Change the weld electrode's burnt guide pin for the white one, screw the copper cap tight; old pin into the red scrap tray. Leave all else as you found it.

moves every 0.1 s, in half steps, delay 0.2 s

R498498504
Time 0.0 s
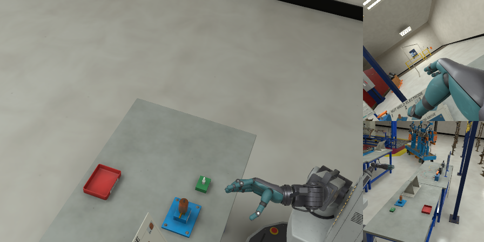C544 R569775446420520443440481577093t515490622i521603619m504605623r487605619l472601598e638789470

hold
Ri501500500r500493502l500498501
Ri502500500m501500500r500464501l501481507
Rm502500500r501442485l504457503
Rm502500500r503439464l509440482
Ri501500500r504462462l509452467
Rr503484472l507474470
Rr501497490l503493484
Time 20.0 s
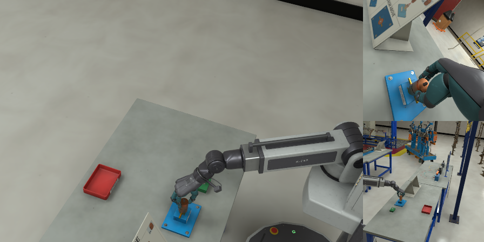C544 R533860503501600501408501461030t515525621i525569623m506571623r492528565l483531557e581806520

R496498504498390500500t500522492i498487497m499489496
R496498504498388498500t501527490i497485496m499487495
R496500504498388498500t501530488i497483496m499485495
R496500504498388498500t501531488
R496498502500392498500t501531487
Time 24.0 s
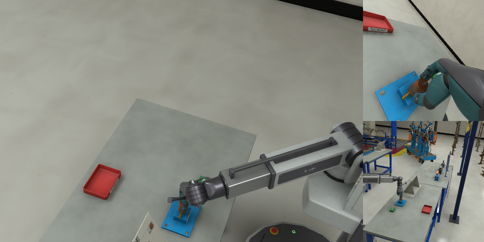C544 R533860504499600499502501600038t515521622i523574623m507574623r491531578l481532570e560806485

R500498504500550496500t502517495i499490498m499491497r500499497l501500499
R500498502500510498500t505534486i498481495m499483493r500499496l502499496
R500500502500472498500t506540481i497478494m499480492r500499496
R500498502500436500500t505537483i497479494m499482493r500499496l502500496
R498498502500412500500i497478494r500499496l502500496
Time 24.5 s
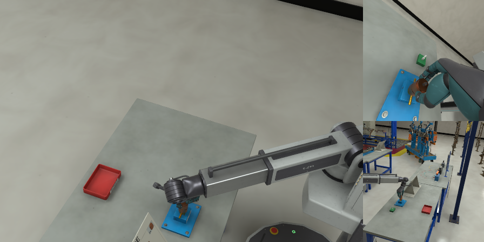C544 R533860504500600500555500584030t515525621i524569623m506570622r491531577l482532569e545806487

R500498502500396500500t503533486i498480495m500484494r500499496l501500496
R500498504500390500500t502528489i498483496m501487496r500499496l501499496
R500498504500390502500t501523492i498486497m501489497r500499496l500499496
R500500502500390502500t500518495i498489498m501492498r500499496l500500496
R500500504500388502500t500513496i498492498m501494498r500499496
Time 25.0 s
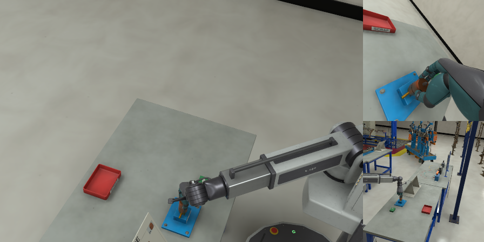C544 R533860504501600499478501597029t516525622i525569623m505569622r491529571l483531562e565806487

R500500504500388502500t500510498i498493499m501496499r500500496l500501498
R500500502498392502500t499509498i498494499m500497499r500500496
R500500502498394502500t499514496i498491498m500495498l501500500
R498500504498396502500t500520494i498488497m500491497
R499500506498398502500t502522493i498487497m500489497r500501497
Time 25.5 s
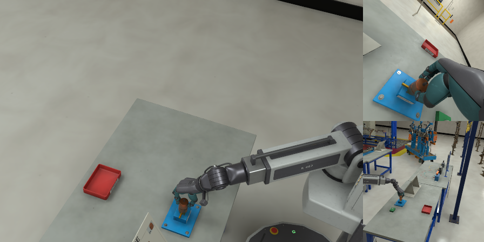C544 R533860504501600500405501532031t516524622i524570623m506570623r492529566l483531557e584805505

R499500506498396500500t502525491i498485497m500488496
R498500504498392500500t502528489i498483496m500486495
R498500504498390500500m500487495r500500498
R498500504498388500500t502525491i497484497m500488496
R496500502498388498500t501524492i497485497
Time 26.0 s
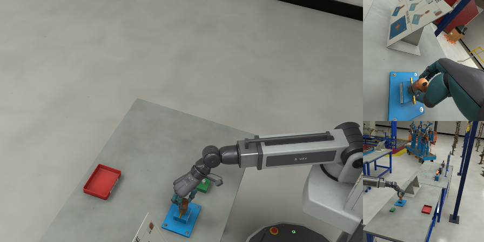C544 R533860504501600501420501440029t516525622i524569623m506570623r492529565l483531557e577805525

R496500502498388498500t501521493i497486497m500490497
R498500504498388498500t500518494i498489497m500492497
R498500504500388498500t499514496i498491498m500495499
R496500502500392496500t499511497i498492499m500496499
R496500502500398496500t500512497m500495499
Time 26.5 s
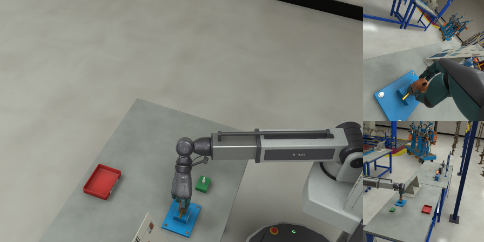C544 R533859504499600500511501401030t516525622i524569623m506570623r492529564l483531557e552806531

R498500502500416498500t500506499i500496499m500497499r500500499l500500501
R498500502500440498500t499500500i500499500m500500499r500500501l499500500
R498500502500478498500t500499500i500500499m500501500r500500499l501500500
R498500502500518498500i500501500r500500499l501500500
R500500502502554500500t500499500m500501500r500500499
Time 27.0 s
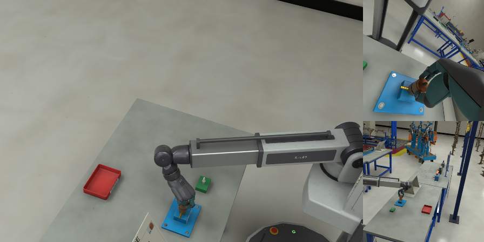C544 R533859504500600499581500441032t516524622i524570623m506571623r492529565l483531557e533806520

R500500502500582500500t500498500i500501500m500502500
R500498502500598500500t500495500i500506500m500505500r500500502l500500502
R500498502498608500500t500495500m500506500r499501507l499500505
R500498502498610502500m500504500r499501505l499501510
R500498504500610502500i499501500l500500506
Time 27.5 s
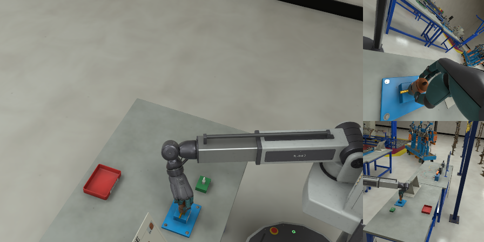C544 R533859504501600501540500408038t516521622i524573623m506574623r492529565l483531557e543806528

R500500504500612502500r500501503l500501504
R502500502498612502500r500501503l500501502
R502498502500610502500r500501503l500501502
R500498502500610502500r500501503l500501502
R500498502500608504500r500501503l500501502
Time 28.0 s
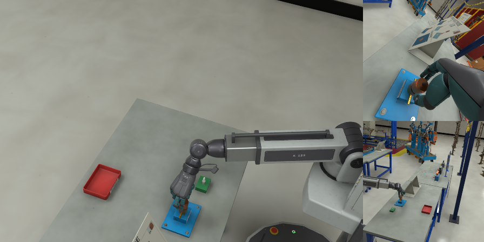C544 R533860504502600500441501419046t515517622i523577623m506578623r492530573l482532565e570806529

R500498500502604504500r500500503l500500505
R500498500502602502500
R498498500502602502500
R498498502502606502500
R496498502502610502500
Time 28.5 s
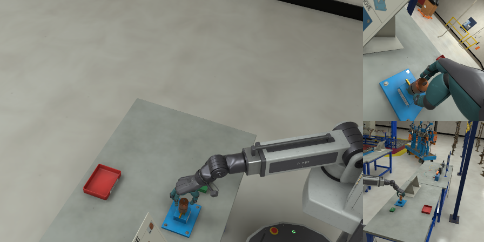C544 R533860504502600499400502504046t515517622i523577623m506578623r492531577l482532570e585805512

R496498502502610502500
R498498502504610500500
R498500502502612498500t500503500i500493500m501497500
R498500502502612498500t500506500i500491500m501494500
R498500502502608498500t499509500m500495500
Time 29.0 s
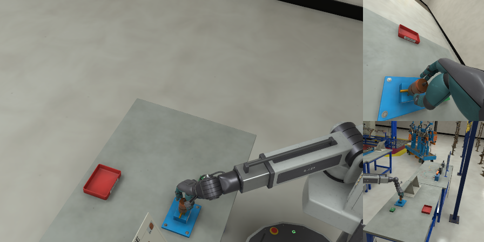C544 R533859504500600499450501587046t515517622i523577623m506578623r492531578l482532570e574805491

R498500502502604496500t499504500m500495500
R498500502500592496500t500504500m500495500
R498498502500568498500t503512496i499488498m500494498r500500498l501500499
R500498502500542498500t504527490i498481496m499487495r500499496l501500497
R500498502500520498500t504532486i497478494m499483493l502499496
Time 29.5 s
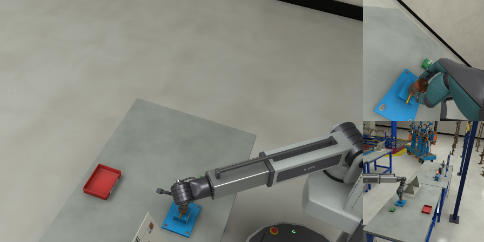C544 R533860504499600500543501590033t514523622i524570624m507572623r492531578l482532570e548806486

Rt503524492i498483496m499488496r500499496l502499496
Rt502517495i498487497m500491497r500499496l502500496
Rr500499496l501499496
R500498502500492498500t502511497i498491498m500495499r500499496l501499496
R500498502500474500500r500499496l501499496
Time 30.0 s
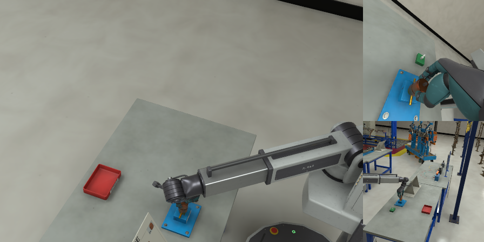C544 R533860504500600500560500580030t515525622i524568623m506571622r492530573l483531565e543806487

R500498500500450500500t501508498i499492499m500496499r500499496
R500498502500424500500t501510497i499490498m500495498r500499496l500500498
R500498502500406500500t500514496i499488498m500493498r500499496
R500498502500394502500t500516495l500501499
R500498502500390502500t501519494i498487497m499492497r500500497l500501499
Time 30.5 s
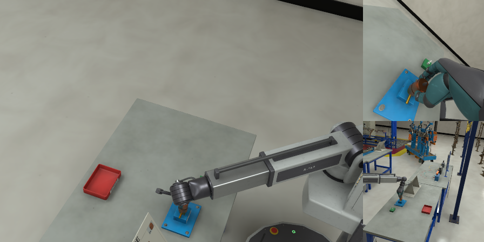C544 R533860504500600500528500596031t516524622i524569623m506571623r492528568l484530559e552806485

R500498502500388502500
R500498502500388500500t501518494l501501499
R502498502500390502500t501519494r499501498
R502498502498390502500t501521493i498486497m500491497
R500498504498392502500t501522493i498485497
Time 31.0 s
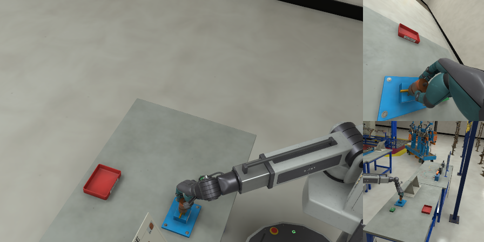C544 R533860504501600500434501575030t516524622i524568623m506570622r492528565l483531557e577805494

R500498504498396502500t501522492i498484496m500489496
R501498506498398502500l500500501
R501498506498398500500t500521493i498485496m500491497
R499498506498394500500
R499498506498390500500
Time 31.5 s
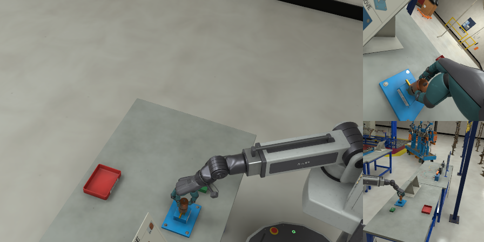C544 R533860503501600501401501486029t516525621i524568623m506570622r492529564l483531556e584805515

R498498504496390500500
R496498504496390498500
R496498504498388498500
R496498504498388498500
R496498504498390498500
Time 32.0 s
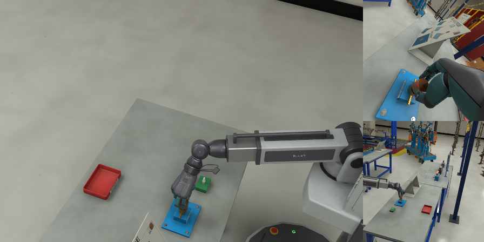C544 R533859503500600501459501409030t516524621i524568623m506570622r492529564l483531557e566806530

R496498504500392498500
R496498502500394498500
R496498502500402498500t500516496i499489498m500493498r500500499
R496498502500424498500t500505499i500497500m500498500
R496498502500454498500t500499500i500501500m500501500r499500500
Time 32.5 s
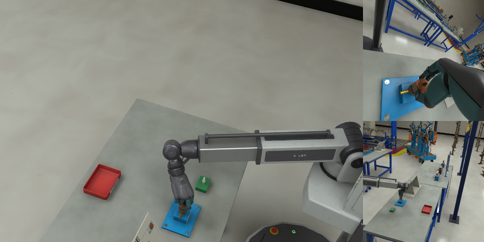C544 R533859504499600500556501417030t516524621i524568623m506570622r492529564l483531557e540806526

R498498502500494498500r499500500
R498500502500532498500t499499500r500500499
R498500502500566500500t499499500i499500500m500501500r500500499
R500500502500590500500t500497500i499503500m500503500
R500498502500604500500t500495500i499507499m500506500r500500503l500500502
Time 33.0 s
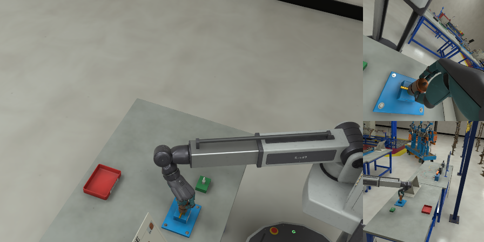C544 R533859504500600500575500434034t516523622i524571623m506572622r491529565l483531557e534806521

R500498504500608500500t499495500r500501506l500500508
R500498502498610502500t499497500i500504500l500499508
R500500502498612502500l500500506
R502500504500612502500r500502505
R502500504500610502500l500501502
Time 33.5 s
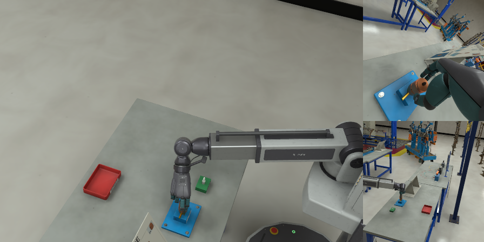C544 R533859504501600501492501400045t515517622i523578623m506578622r492529570l482531563e556806531

R502498502500610504500r500501503l500501502
R502498502500610504500r499501504l500501505
R500498502500606502500l500501505
R500498500500602502500
R498498500502602502500
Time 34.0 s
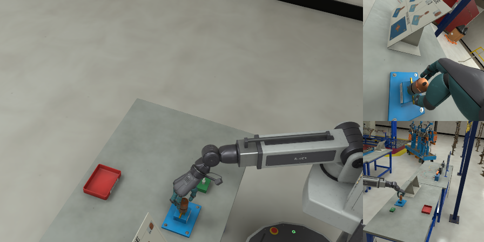C544 R533859504502600500410501456046t515517622i523578623m506578622r492531576l482532567e580805522

R498498500504604502500
R498498502504606502500
R498498502502610502500
R498498502502612500500
R498500502502610498500i500499500
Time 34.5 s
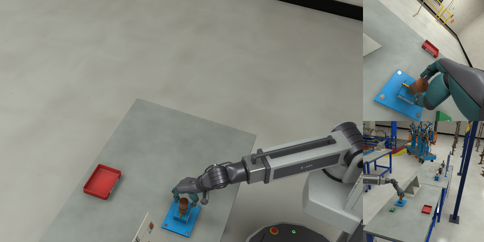C544 R533859504501600499413501549046t515517622i523578623m506578622r491532579l482532570e583805501

R498500502502610498500t500504500i500495500m500496500
R498500502504610498500t500507500m500493500
R498500502502608498500t500509500i500494499
R498500504502602496500t500503500i500494500
R498498504500582496500t500503500m500501500
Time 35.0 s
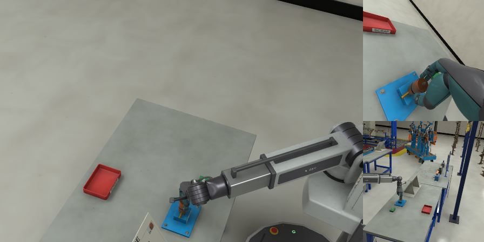C544 R533859504499600499497501600039t515520622i523574623m506574622r491532579l482532570e561806485

R498498502500558498500t502513496i500494499m500494498r500499498l501500499
R500498502500518498500t504532487i498485496m500485494r501499496l501499497
R500498504500478498500t507543478i497477493m499478491l502499496
R500498504500442498500t506541479r500499496l502499496
R500498504500416500500t505538482i498479494m500481493r500499496l502500496
